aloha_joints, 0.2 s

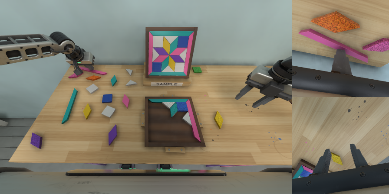R joints 55 88 -57 121 -92 89 -109, 330 -380 952, 0 0 -100, -63 -78 0, 47. L joints 89 49 -108 80 -104 51 -141, 594 313 885, 43 0 -90, 0 100 0, 0. Torso joints 421. Base. Head 0 55. Camera 112 0 1283, 57 0 -82, 0 -100 0
[1.549, 0.855, -1.878, 1.391, -1.810, 0.882, -2.468, 0.00, 0.966, 1.538, -1.003, 2.115, -1.601, 1.552, -1.894, 0.43, 0.421, 0.000, 0.000, 0.000, 0.001, 0.960]

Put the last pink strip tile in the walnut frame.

[1.552, 0.857, -1.878, 1.397, -1.806, 0.890, -2.469, 0.00, 0.966, 1.538, -1.003, 2.115, -1.601, 1.552, -1.894, 0.43, 0.421, 0.000, 0.000, 0.000, 0.001, 0.959]
